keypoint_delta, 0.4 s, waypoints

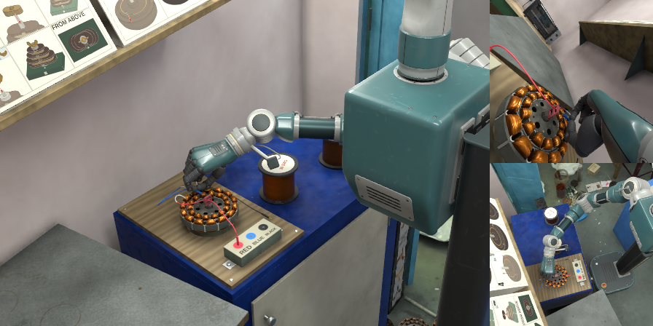R -169 902 1220, -52 85 -3, -70 -45 -55, 0, tips 17 40 106, 19 53 108, 7 44 68, -10 42 60, -22 41 55. Base. Camera 969, -3 56 83, 100 5 0

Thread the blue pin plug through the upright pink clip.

R506503494494497507495497506t500502499i500499500m500500500r500500500l500500500 B500500500
